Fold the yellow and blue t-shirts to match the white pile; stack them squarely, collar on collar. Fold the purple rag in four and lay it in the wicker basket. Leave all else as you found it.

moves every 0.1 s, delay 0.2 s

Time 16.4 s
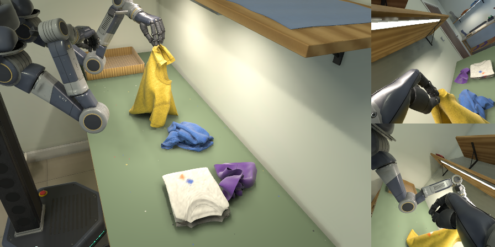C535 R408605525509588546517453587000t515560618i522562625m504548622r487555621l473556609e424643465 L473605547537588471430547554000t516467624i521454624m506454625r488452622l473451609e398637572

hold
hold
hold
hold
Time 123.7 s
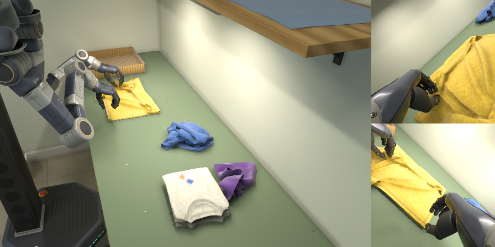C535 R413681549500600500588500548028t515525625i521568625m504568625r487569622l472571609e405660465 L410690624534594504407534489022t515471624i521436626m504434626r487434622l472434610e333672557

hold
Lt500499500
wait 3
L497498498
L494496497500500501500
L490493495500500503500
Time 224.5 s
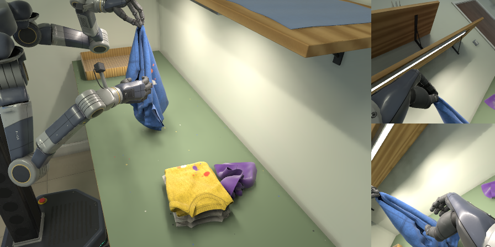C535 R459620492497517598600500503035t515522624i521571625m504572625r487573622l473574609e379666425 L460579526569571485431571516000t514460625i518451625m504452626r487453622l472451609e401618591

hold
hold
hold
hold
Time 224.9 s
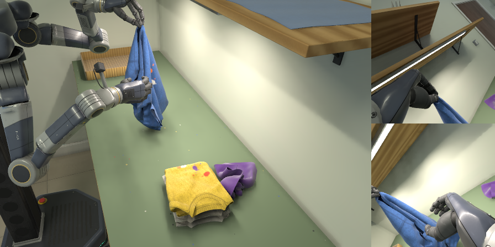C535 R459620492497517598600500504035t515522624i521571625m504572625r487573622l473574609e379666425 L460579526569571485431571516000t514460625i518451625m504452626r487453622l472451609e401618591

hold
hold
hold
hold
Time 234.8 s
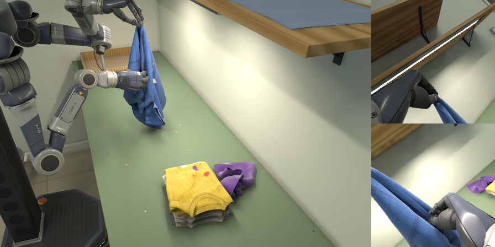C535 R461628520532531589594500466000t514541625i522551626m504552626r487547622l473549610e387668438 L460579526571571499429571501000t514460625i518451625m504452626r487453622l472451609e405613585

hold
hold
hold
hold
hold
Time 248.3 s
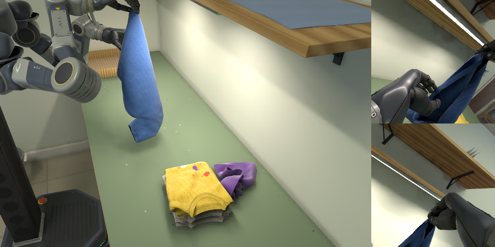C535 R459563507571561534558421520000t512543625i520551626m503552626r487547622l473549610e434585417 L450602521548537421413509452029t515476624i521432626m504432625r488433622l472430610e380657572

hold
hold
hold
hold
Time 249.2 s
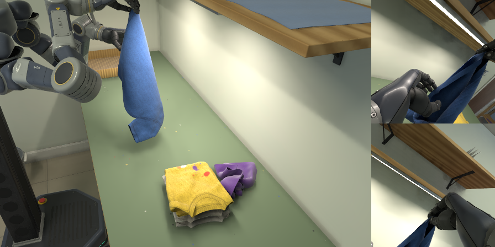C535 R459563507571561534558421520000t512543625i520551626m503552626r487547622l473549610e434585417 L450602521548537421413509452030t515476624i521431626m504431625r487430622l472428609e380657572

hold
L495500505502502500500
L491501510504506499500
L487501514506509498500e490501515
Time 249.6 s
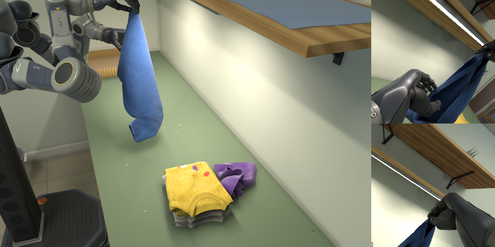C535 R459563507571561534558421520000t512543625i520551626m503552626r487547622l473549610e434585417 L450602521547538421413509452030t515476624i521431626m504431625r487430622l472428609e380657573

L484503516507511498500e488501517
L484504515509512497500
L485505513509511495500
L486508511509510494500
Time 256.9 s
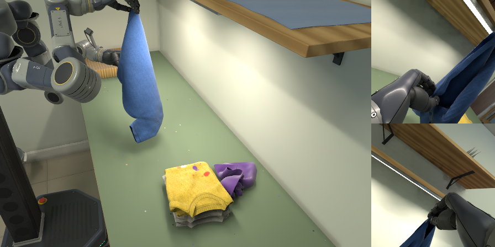C535 R459563507571561534558421520000t512543625i520551626m503552626r487547622l473549610e434585417 L448622520552531420415511449007t515464624i521440625m504445625r487444622l472441609e351671562

Lt500496500i500504500m500505500r500506500l501505500
Lt500495500i500504500m500505500r500505500l500505500
Lt500494500i500505500l500505500
Lt500492499i500505500l500503500
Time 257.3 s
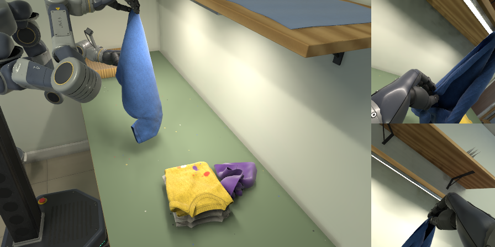C535 R459563507571561534558421520000t512543625i520551626m503552626r487547622l473549610e434585417 L448622520552531420415511449000t515461625i521444625m504449626r487451622l472447609e351671562

Lt500497499i500506499
Li500508498
Lt500491497i500505498m500505497
Lt501484495i499507497m501506497
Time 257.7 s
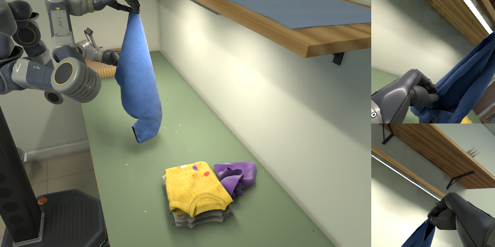C535 R459563507571561534558421520000t512543625i520551626m503552626r487547622l473549610e434585417 L448622520552531420415511449000t515462626i521447626m504450627r487453622l472451609e351671562

Lt502478493i499508497m501506497
Lt502477492i499509496m501506497
L496498504501500500500t502476491
L494497508503502500500t502476491i499510496m500507496
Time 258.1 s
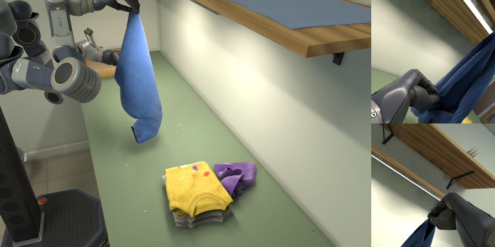C535 R459563507571561534558421520000t512543625i520551626m503552626r487547622l473549610e434585417 L448622520552531420415511449000t515462626i521449626m504452626r487453622l472451609e351671562

L492495512505504499500
L490492515506504499500t502475491
L490490517507505499500
L491489517508505499500
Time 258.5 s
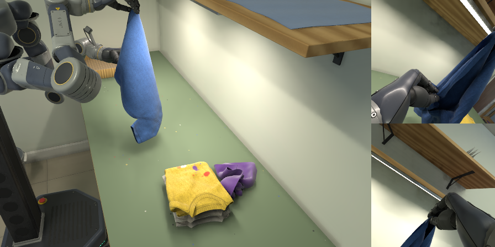C535 R459563507571561534558421520000t512543625i520551626m503552626r487547622l473549610e434585417 L446620524549535420413514453000t515462626i522449626m503452626r487453622l472451609e352670564

L493488516509505499500e515493520
L494488515510506498500e517491523
L495487515511506497500
L495485515511505497500
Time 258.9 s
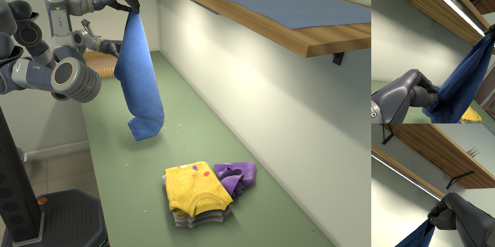C535 R459563507571561534558421520000t512543625i520551626m503552626r487547622l473549610e434585417 L442616531544544422410521462000t515461626i522450626m503452626r487453622l472451609e359667572

L495484514511505497500
L496483513511505498500
L497485510509504498500
L497489507506503498500
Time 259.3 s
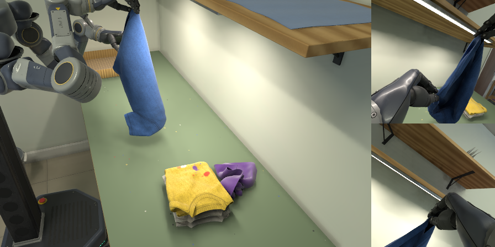C535 R459563507571561534558421520000t512543625i520551626m503552626r487547622l473549610e434585417 L441610538540555427409531474000t515461626i522450626m503452626r487453622l472451609e367661582

L498494504503502499500
hold
hold
hold
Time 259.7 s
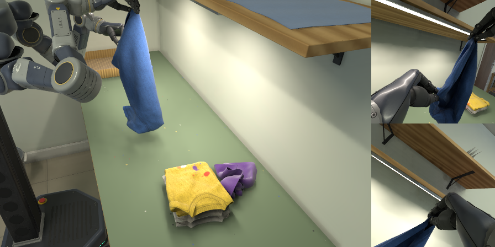C535 R459563507571561534558421520000t512543625i520551626m503552626r487547622l473549610e434585417 L440606541538561430408535480000t514461626i522450626m503452626r487453622l472451609e370658586

hold
hold
L499500499
hold
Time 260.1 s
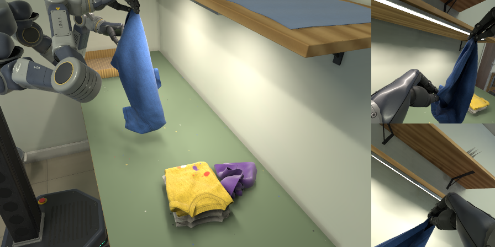C535 R459563507571561534558421520000t512543625i520551626m503552626r487547622l473549610e434585417 L440606541538560430408534480000t514461626i522450626m503452626r487453622l472451609e370658586

hold
hold
hold
hold
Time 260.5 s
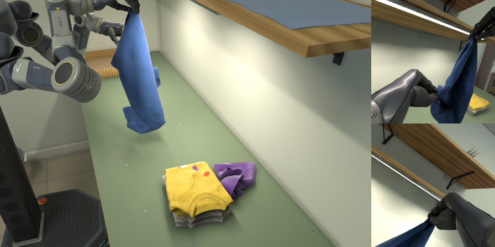C535 R459563507571561534558421520000t512543625i520551626m503552626r487547622l473549610e434585417 L440606541538560430408534480000t514461626i522450626m503452626r487453622l472451609e370658585

hold
hold
hold
hold
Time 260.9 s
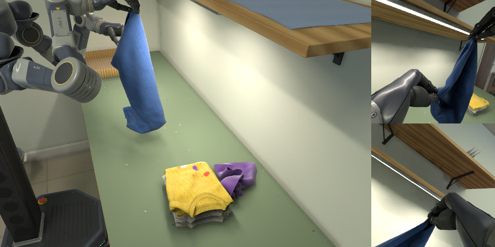C535 R459563507571561534558421520000t512543625i520551626m503552626r487547622l473549610e434585417 L440607541538560430408534480000t514461626i522450626m503452626r487453622l472451609e370658585

hold
hold
hold
hold
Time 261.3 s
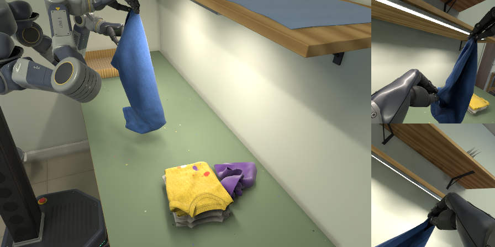C535 R459563507571561534558421520000t512543625i520551626m503552626r487547622l473549610e434585417 L440606541538560430408534480000t514461626i522450626m503452626r487453622l472451609e370658585

hold
hold
hold
hold
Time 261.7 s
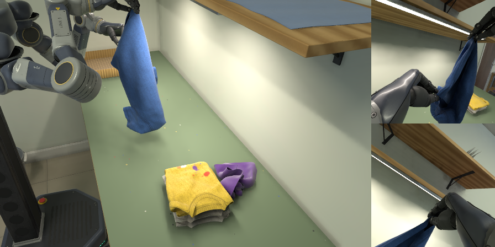C535 R459563507571561534558421520000t512543625i520551626m503552626r487547622l473549610e434585417 L440606541538560430408534480000t514461626i522450626m503452626r487453622l472451609e370658585

hold
hold
hold
R498500500 L499496504502500499500
R498502499500500501500 L499492508505501498500
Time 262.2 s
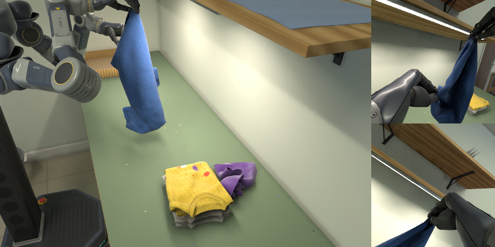C535 R459563507571561534558421520000t512543625i520551626m503552626r487547622l473549610e434585417 L440606541538560430408534480000t514461626i522450626m503452626r487453622l472451609e370658585

R497504498 L499488512507501496500
R497504497499499501500 L499485515509501495500
R496505497499499501500 L499484516510501495500
R496505497500500501500 L499483515510501495500
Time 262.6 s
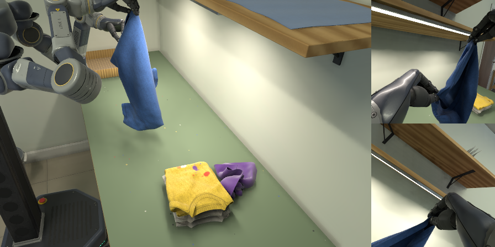C535 R459564506570562534559422521000t512543625i520551626m503552626r487547622l473549610e433586417 L440602546540565436410541485000t514461626i522450626m503452626r487453622l472451609e373653591

R496506497500500502500 L500483514510502495500
R496506498 L501483514509501495500
R496506498500499501500 L501483514509500495500
R496506498500499502500 L500482513509499494500
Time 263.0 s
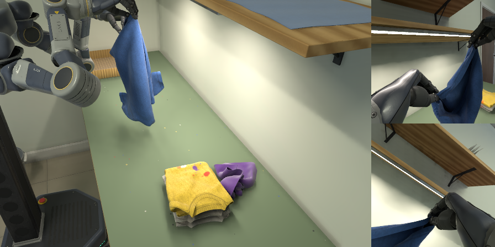C535 R457567505569564534561423521000t512543625i520551626m503552626r487547622l473549610e433588416 L441595553544571445413549494000t514461626i522450626m503452626r487453622l472451609e377646597

R495506498500499502500 L500482512509499494500
R495506499500499502500 L501482512509499494500
R495506499500499502500 L502482512509498493500
R495506498500499502500 L502482512509498493500
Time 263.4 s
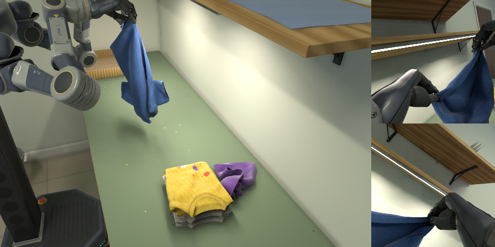C535 R456570505566566536563425522000t512543625i520551626m503552626r487547622l473549610e433590415 L442587559551574456418557500000t514461626i522450626m503452626r487453622l472451609e379638602

R496507498500500503500 L502481511509498494500
R496507498 L502481510508498494500e501485510
R496506499500499501500 L502485508507499495500
R496504499500499501500 L501489506505499496500
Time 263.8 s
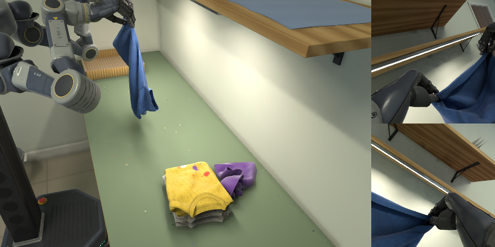C535 R454574504564568536565427522000t512543625i520551626m503552626r487547622l473549610e433592415 L444579565560573468424565506000t514461626i522450626m503452626r487453622l472451609e380632606

L500494503
L499498501501500499500
hold
hold
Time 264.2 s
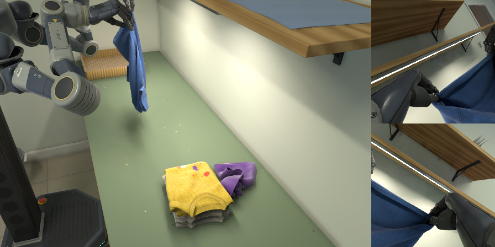C535 R454575504563569537566428523000t512543625i520551626m503552626r487547622l473549610e433593414 L445576567563573472426567509000t514461626i522450626m503452626r487453622l472451609e380629608

L498499499
hold
hold
hold
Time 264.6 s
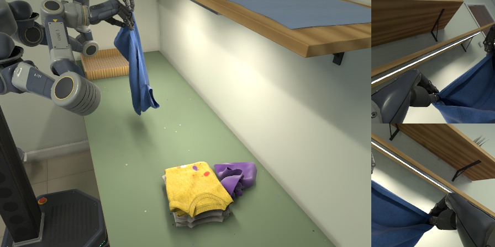C535 R454575504563569537566428523000t512543625i520551626m503552626r487547622l473549610e433593414 L445576567563573472426567509000t514461626i522450626m503452626r487453622l472451609e380629608

hold
hold
hold
hold
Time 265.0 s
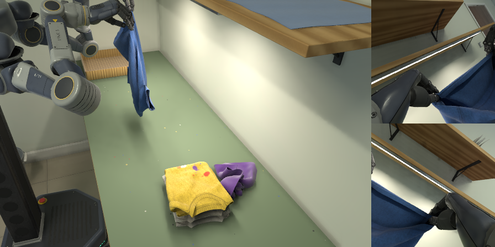C535 R454575504563569537566428523000t512543625i520551626m503552626r487547622l473549610e433593414 L445576567563573472426567509000t514461626i522450626m503452626r487453622l472451609e380629608

hold
hold
hold
hold
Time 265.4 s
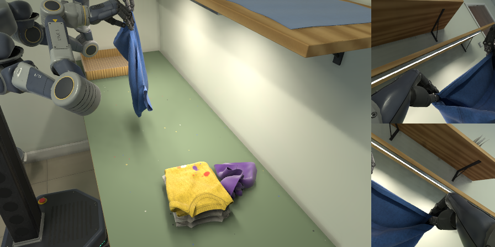C535 R454575504563569537566428523000t512543625i520551626m503552626r487547622l473549610e433593414 L445576567563573472426567509000t514461626i522450626m503452626r487453622l472451609e380629608

hold
hold
hold
hold
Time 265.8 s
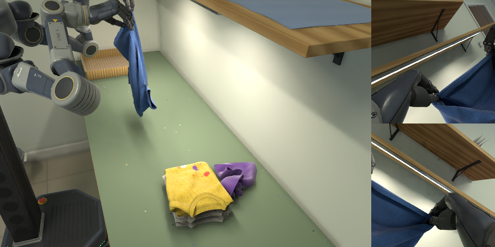C535 R454575504563569537566428523000t512543625i520551626m503552626r487547622l473549610e433593414 L445576567563573472426567509000t514461626i522450626m503452626r487453622l472451609e380629608

hold
hold
hold
hold
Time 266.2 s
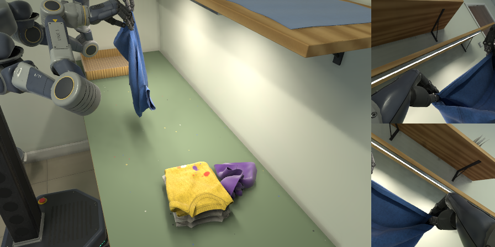C535 R454575504563569537566428523000t512543625i520551626m503552626r487547622l473549610e433593414 L445576567563573472426567509000t514461626i522450626m503452626r487453622l472451609e380629608

hold
hold
hold
hold
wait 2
